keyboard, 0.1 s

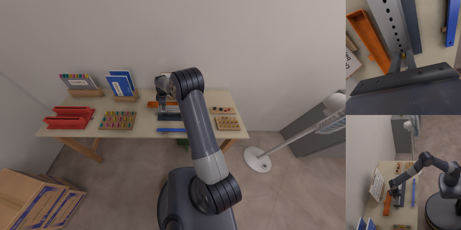R -67 638 571, 0 100 0, -1 0 -100, 18. Base. Head 0 52. Camera 723, 0 79 61, 100 0 0

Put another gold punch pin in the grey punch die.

> r1 z7
